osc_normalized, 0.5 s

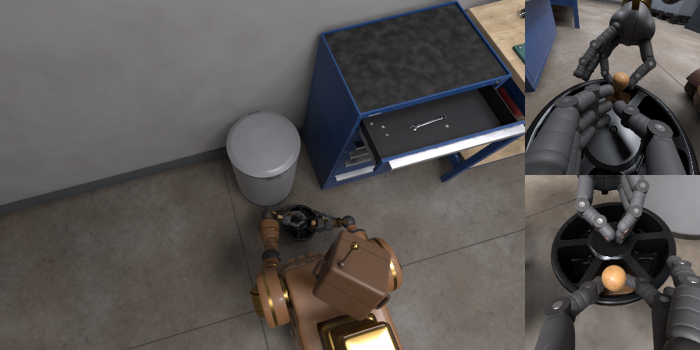R 390 -156 158, 30 67 -68, 91 -41 -1, 19, tips 0 -17 144, 23 77 146, 0 20 148, -23 79 145. L 431 -85 170, -30 -88 -36, -95 30 6, 0, tips 0 10 145, 23 -8 147, 0 -8 146, -23 -9 147. Camera 101 205 1975, 36 -7 -93, -27 -96 -3

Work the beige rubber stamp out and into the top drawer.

[-0.001, -0.005, -0.007, 0.000, 0.000, 0.000, 0.93, 0.000, 0.000, 0.000, 0.000, 0.000, 0.000, 0.000, 0.000, 0.000, 0.000, 0.000, 0.000, -0.001, 0.002, 0.003, 0.000, 0.000, 0.000, 1.00, 0.000, 0.000, 0.000, 0.000, 0.000, 0.000, 0.000, 0.000, 0.000, 0.000, 0.024, -0.005]
